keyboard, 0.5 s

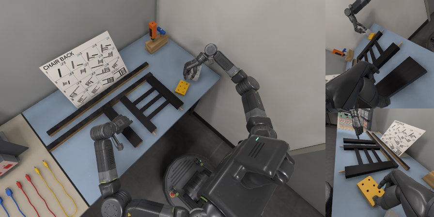R 230 843 628, 0 94 -34, -100 0 -1, 11, tips 15 28 125, 15 65 126, 7 43 74, -10 40 66, -22 39 60. L -162 868 281, -12 98 13, -71 0 -70, 51, tips 15 -2 124, 15 -92 125, 6 -44 74, -10 -40 66, -21 -39 60. Base. Camera 930, 6 90 43, 100 -7 0

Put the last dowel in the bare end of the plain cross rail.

R> d1 f30 s1 x1 L> x1
